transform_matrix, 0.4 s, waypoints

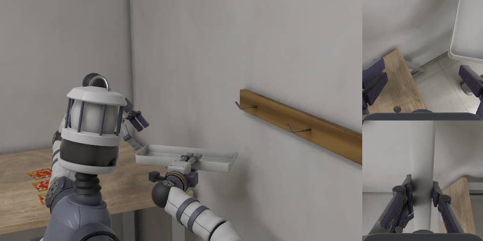R 376 89 1128, 66 75 1, 1 0 -100, 28. L 298 320 1150, 60 -11 -80, -45 -87 -22, 120. Camera -219 -1277 1667, 37 89 -27, 92 -38 -1
right matrix: 0.751 0.007 0.660 0.376 -0.660 0.004 0.751 0.089 0.003 -1.000 0.007 1.128; gripper: 0.028
left matrix: 0.664 -0.452 0.596 0.298 -0.488 -0.865 -0.113 0.320 0.566 -0.216 -0.795 1.150; gripper: 0.120

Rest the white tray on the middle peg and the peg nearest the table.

right matrix: 0.535 0.032 0.844 0.368 -0.845 0.016 0.535 0.031 0.004 -0.999 0.036 1.192; gripper: 0.024
left matrix: 0.649 -0.445 0.617 0.300 -0.492 -0.864 -0.106 0.349 0.580 -0.235 -0.780 1.141
